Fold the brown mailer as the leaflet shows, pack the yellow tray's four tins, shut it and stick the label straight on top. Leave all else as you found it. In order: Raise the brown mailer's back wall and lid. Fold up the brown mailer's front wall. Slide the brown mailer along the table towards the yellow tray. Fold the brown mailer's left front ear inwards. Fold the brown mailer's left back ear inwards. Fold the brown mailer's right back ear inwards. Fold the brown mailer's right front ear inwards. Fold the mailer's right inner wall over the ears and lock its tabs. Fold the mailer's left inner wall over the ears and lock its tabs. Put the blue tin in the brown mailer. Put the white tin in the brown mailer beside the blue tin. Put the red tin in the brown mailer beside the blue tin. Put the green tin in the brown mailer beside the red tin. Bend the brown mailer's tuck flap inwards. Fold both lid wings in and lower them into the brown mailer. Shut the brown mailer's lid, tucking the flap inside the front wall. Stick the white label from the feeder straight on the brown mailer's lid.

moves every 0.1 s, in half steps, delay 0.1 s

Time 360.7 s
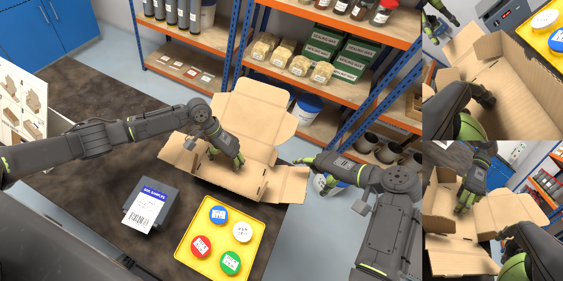C553 R582645331486598516439479576071t515489623i515605624m506544575r490540566l479539559e568619246 L523669354502600500408502539073t515497624i524409626m506409625r490460566l479461560e430626342

R500498483494518517500t500511502i500489502 L493476499t500490500i500507500m500508501
R503500466488536534500t500511502 L493436499t500488500i500510499m500512500
R503500458488542540500t500510501i500490501 L497404500t500489500i500510500m500511499
R500500455488542540500t500504501i500497501 L493404504t500490500i500511500m500513499
R499500456487542541500t500507501i500493501m500500497r500500498l500501498 L483422522t500491500i500512500m500511500
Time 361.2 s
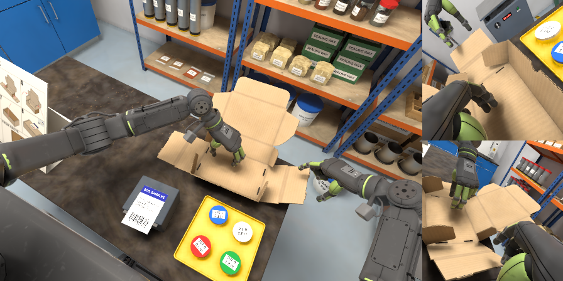C553 R582645326471594515460474588056t515498625i515594625m506544575r490540566l479539559e567620238 L523658354501600500408501539053t515487625i524418625m506419626r490460566l479461560e430623345

R500500458487542541500t500501500i499500500m500500499r499500500l500500501 L474440545497500500500t500492500i500505500m500505500
R500502460487540541500m500500501r500500501l500500501 L466460565496500501500t500497500i500505500m500504500
R500504458488540540500i500503499m500500502r500500501 L461472577494500503500t500497500
R500504458487542538500m500500501 L458482580494500503500t500498499i500504499m500504499l500500499
R500502458487540538500 L461490572496500501500t500500499i500501500m500501500l500501500
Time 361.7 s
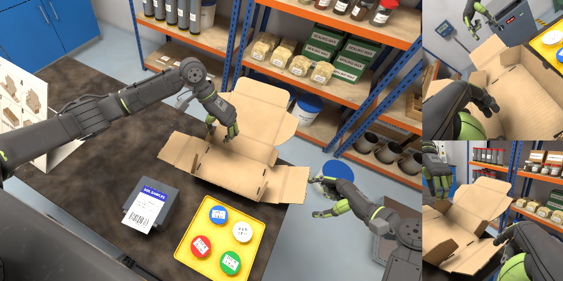C553 R582646315444580521506479598053t515501625i515593625m506544574r490540566l479539560e564623222 L516644367499600497408501539034t515478625i524429626m506429625r490460566l479461560e429614351

R499498473493524524500 L473512546t500499500l500501500
L486530520l500500501
R497498500 L493526504
hold
L497498500
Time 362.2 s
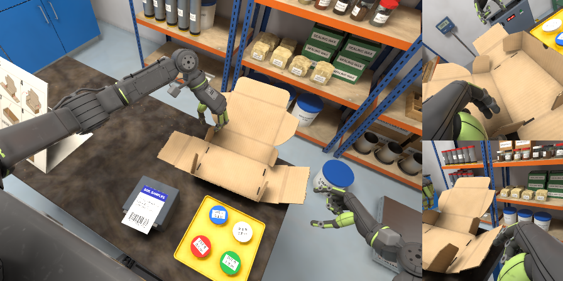C553 R582646309435570528527487595053t515500625i515593625m506544575r490540566l479539560e562623214 L510647378499600495408501539031t515476624i524430626m506430625r490460566l479461560e428612353

R497496497500500500500
L497502497t500495500i500506500m500505500l500500499
L499516499
R497498500 L499530499t500495500i500507500m500505500
L497538497t500495500i500507500m500505500
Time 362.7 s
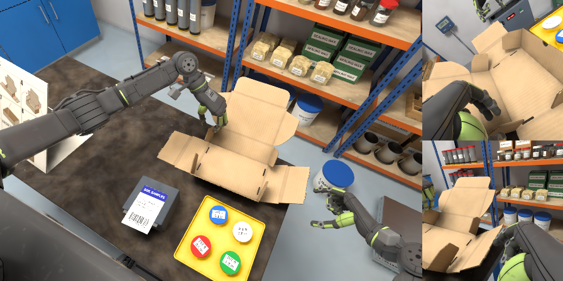C553 R582646309435570528527488595053t515500625i515593625m506544575r490540566l479539560e562623214 L511650378499600495408501539023t515472624i524435626m506434625r490460566l479461559e428612353

L499536496t500496500i500507500m500505500
L499522496t500496500i500507500m500505500
Lt500495500i500507500m500505500
L496498499500500500500t500495500i500507500m500505500
Lt500495500i500506499m500506500
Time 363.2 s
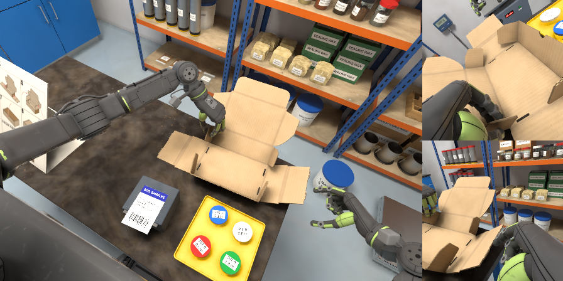C553 R582646309435570528527488595053t515500625i515593625m506544575r490540566l479539560e562623214 L511656377499600495408501539008t515466625i524445626m506441626r490460566l479461559e428615351

Lt500495500m500506500
Lm500506500
Lt501486495i497508497m500505497r500500499
L499498499t503472487i495515494m499511492r500500497l501500497
Lt505462478i494520490m498516488
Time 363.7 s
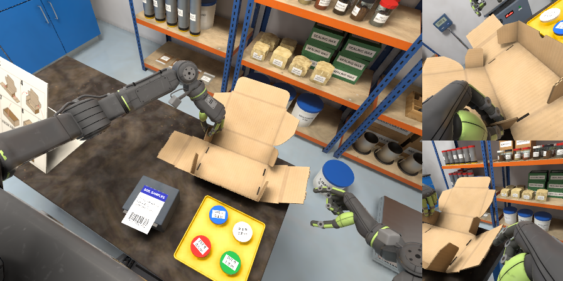C553 R582646309435570528527488595053t515500625i515593625m506544575r490540566l479539560e562623214 L511656378498600495408500539000t515462625i524449625m507447626r490460565l479461559e428615351

Lt505464480r500500497
Li496522489m498517490r500500497l501500497
Lm498516491
R499498499 Li494521490r500500497
R500518497 L497500497t506464480r500500497l500500498
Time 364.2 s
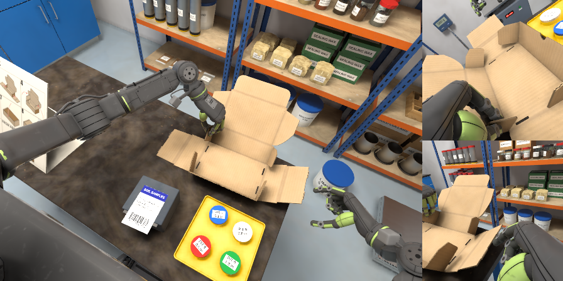C553 R582646309435570528527488595053t515500625i515593625m506544575r490540566l479539560e562623214 L511656378499600495408501539000t515460624i524450626m506448624r490460560l479461555e429615351

R500544494500502500500 L496502496503500500500
R494550497 L497504494504500499500
R487540501 L497506494506500497500r499499498l500499499
R476526507
R469514511499502499500
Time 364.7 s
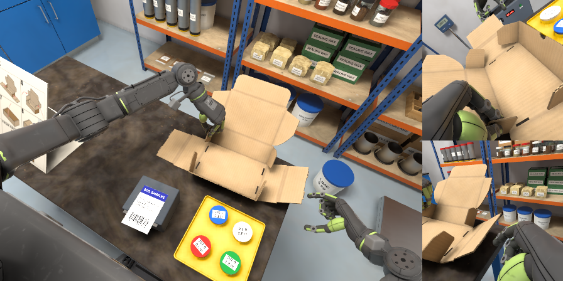C553 R580656310435570528528488595053t515500625i515593625m506544575r490540566l479539560e558628215 L511656377500600498408501539000t515461624i524450626m505448624r490460557l479460552e427617351

R462494512500506494500 L494506497504500499500r500499499l500499499
R459472510500510489500 L493508490509500497500
R453462507500518480500e495478446 L490510487513500496500
R448464507500524475500 L490510484513502496500r500498499l500499499
R445468507502526470500 L490512484513500496500
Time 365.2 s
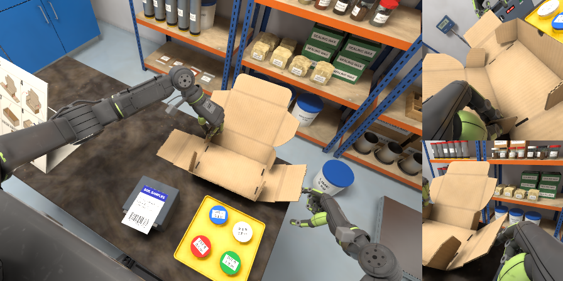C553 R569652312449578535538484591053t515500625i515593625m506544575r490540566l479539560e556625204 L510657375504600506408501539000t515461624i524450626m505448624r490459556l478459551e422620350

R445470509503526469500 L492512486513500496500
R443476511503526469500e466524483 L490514487510500496500e475514497
R443486511502528467500 L490514487510500496500
R448494512502530467500 L490516487510500496500m499514492
R449494514502530467500 L490518484511500497500
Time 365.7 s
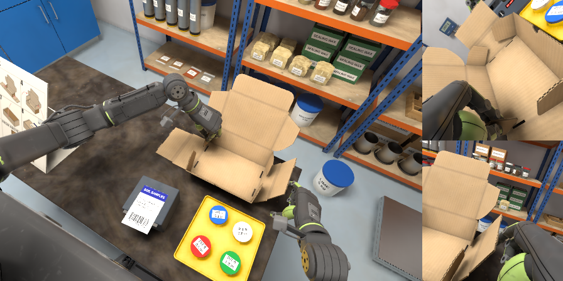C553 R556648315484588546553469579053t515500625i515593625m506544575r490540566l479539560e545634201 L509658372509598517408501539000t515461624i524450626m506448624r490457556l478458551e415624349

R449500514500530466500 L490518487513500496500
R452506514500530463500 L490518487510500496500
R457512514502530465500 L490518487510500496500
R460518514500530466500 L492520486511500497500
R460524514499532465500i500500501e384530530 L490522487511500497500
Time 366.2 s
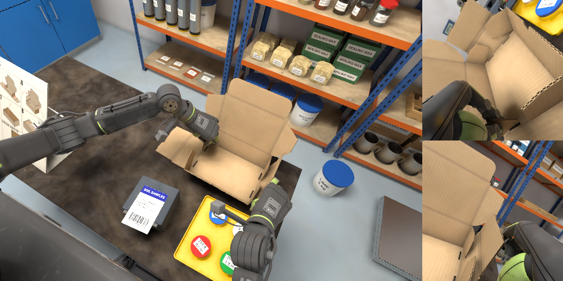C553 R546650319520586547560452564053t515500625i515593625m506544575r490540566l479539560e521651210 L508659369514595528408502539000t516461624i524450626m508449624r490457556l478458551e411628347

R460524514499530465500e414516523 L492522489510500496500
R467518512502522473500e450508515 L494518491506500497500
R486508506t501501500e482504507
Rt500507501i500494501m500500498r500500499l500500499
R503500500499500499500t500512501i500489501m500500497r500500497l500500497
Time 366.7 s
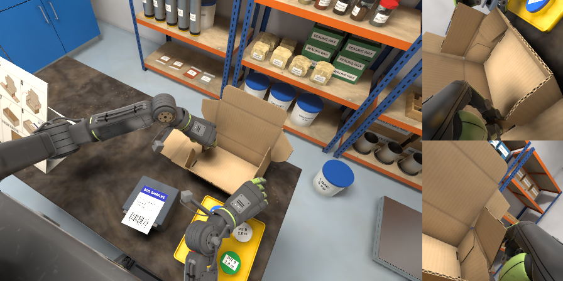C553 R540653321546579541560439552053t515501624i515594626m506544575r490540566l479539560e501655216 L507661367517592535408502539000t515461624i524450626m508449623r490457556l478458551e407631345

Rt501515500i501486500m500500497l501500497 Lt506463479m497513494
R500500500t501511500i501491500m500500497r500500497
Rt501509499i501493499m500500497r500500497l501501497
Rt500511498i500491498m500500497
Rt500509499m500500497r500500497
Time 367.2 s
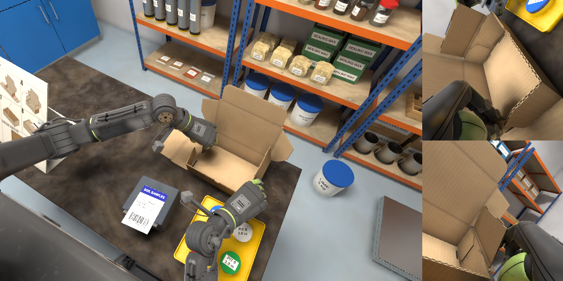C553 R540654321546579541560439552032t516514625i516579626m506544570r490540562l479539556e501655216 L507661367517592535408502539000t514461624i524450626m504449624r490457556l478458551e407631345

Rt500507499m500500497r500500497l500500498
Rt500504500m500500497r500501498l500501498 Li493521489m501512494
R500500503503502500500t500502500i500500501m500500499l500501500
R499500504508508500500m500500502r500501501l500500501e493500504
R496502504508510500500m500500503r500500503l500499503
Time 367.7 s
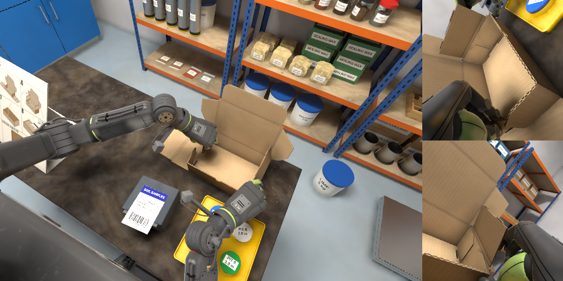C553 R540654321547578542561437549024t515520624i515574625m506544566r490541559l479541554e501655216 L507661367517592534408502539000t514461624i524450626m501449624r490457556l478458551e407631345

Rm500500504
Rt501501500i500501500r500500503l500499503
Rm500500503
Rt501500500r500500502 Lt507463479i493522489
Rt502515501
Rt502516500
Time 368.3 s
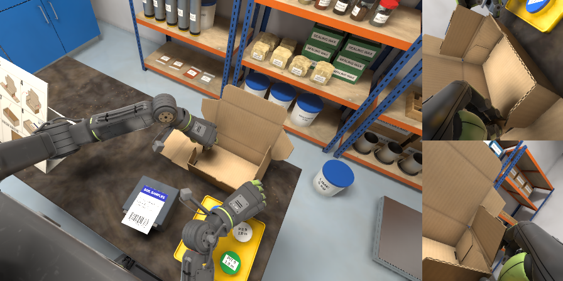C553 R540654321548577542562437546024t514520624i515575626m506543571r491541563l478539557e499655216 L507661367517592534408502539000t514461624i524450626m502449624r490457556l478458551e407631345

Ri500499500
Rt502506500i501498500
Rt501500501 Li493523488
Ri501499500
Rt500499500
hold
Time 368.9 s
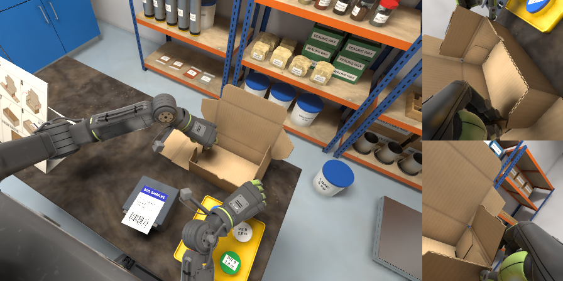C553 R540654321548577542562437546015t515530626i515576626m506544572r491541564l478539557e499655216 L507661367517592534408502539000t514461624i523450626m502449624r490457556l478458551e407631345

hold
Rt500502500
Rt501506500
Rt501508499
Lt506463479i493524487m503513493
Rt500499500i498514500
Ri498516499 Lm502512494
Ri497516498 Lm498509496
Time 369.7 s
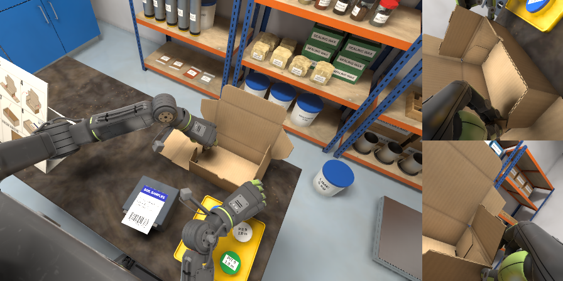C553 R540654321548577542562437546015t515533626i514583626m506544572r491541564l478539557e499655216 L507662367517592534408502539000t515461624i524450626m508449624r490457556l478458551e407631345

Ri497516497
Ri498512497
Ri500506500
Ri503495502 Lm499511495
Ri503491503
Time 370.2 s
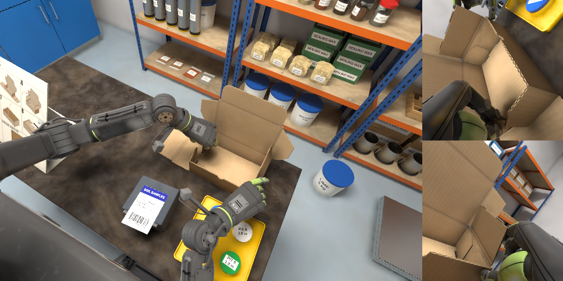C553 R540654321548577542562436546027t515531626i511602623m506544572r491541564l478539557e499655216 L507662367517592534408502539000t514460624i524450626m506448625r490457556l478458551e407631345

hold
hold
Ri501498501 Lm501512494
hold
hold
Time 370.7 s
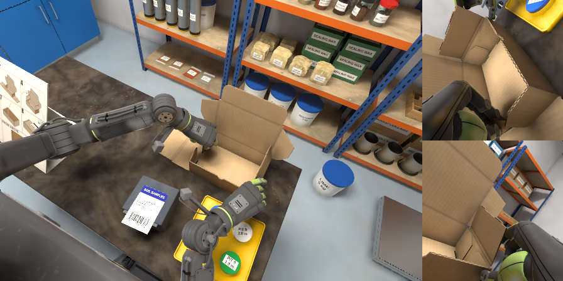C553 R540654321548577542562436546023t515531626i514594626m506544572r491541564l478539557e499655216 L507662367517592534408502539000t514460624i524450626m505448625r490457556l478458551e407631345

R501502501 Lm499510495
hold
hold
hold
R499504501504474490500e568486458
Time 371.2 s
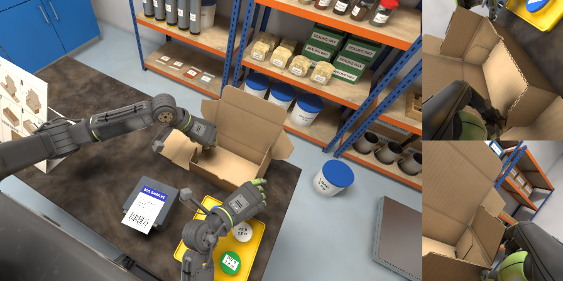C553 R540654321548577542562436546023t515531626i514593626m506544572r491541564l478539557e500655216 L507662367517592534408502539000t515460624i524450626m507448625r490457556l478458551e407631345

R499508501506450483500
R500508500500442492500t501500500e635452432
R503506503491446503500e639440459
R501504504486452508500
R500508506483458508500
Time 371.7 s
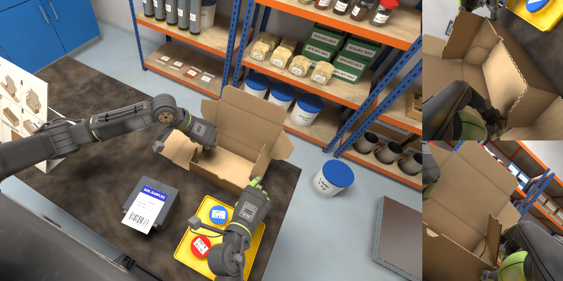C553 R540656322527577558533436569023t515531626i512594626m506544572r491541564l478539557e533642202 L507662367516592535408502539000t515460624i524450626m507448625r490457556l478458551e407631345

R499510510480466508500
R500512511474472508500
R501510510470478507500 Lt506463479
R500510508470482507500
R500508506479490504500
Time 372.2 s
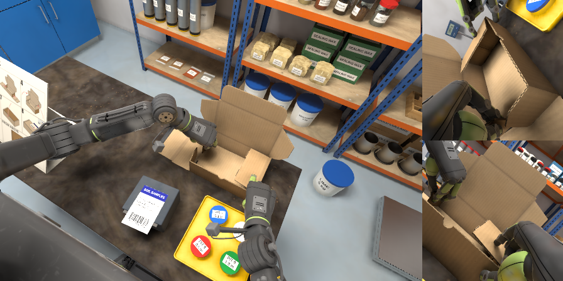C553 R539658323510588547518452586023t515531626i513594626m506544572r491541564l478539557e554629207 L507662367516592535408502539000t515460624i524450626m507448625r490457556l478458551e407631345

hold
hold
hold
R501492507474498505500
R504482513449496508500
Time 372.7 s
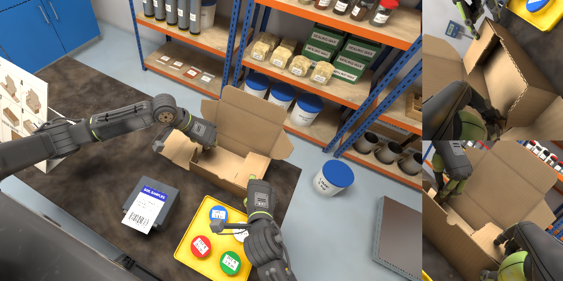C553 R539658323506593536517464592023t516531626i514594626m506544572r491541564l478539557e562623213 L507662367516592535408502539000t515460624i524450626m507448625r490457556l478458551e407631345

R507476513436494509500
R503478511432492511500
R503478511438480505500
R507482510448464501500
R511486509458450500500
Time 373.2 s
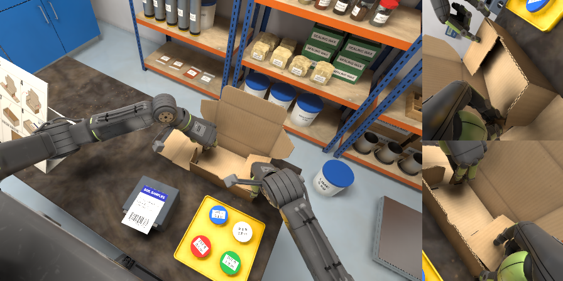C553 R542653324500599483503517598024t516530626i514594626m506544572r491541564l478539557e569617240 L507662367517592534408502539000t515460624i524450626m507448625r490457556l478458551e407631345

R514490509467440498500 Lt507463479
R514496509482434498500
R513500510494432500500
R514504511503432503500
R514506511508432506500
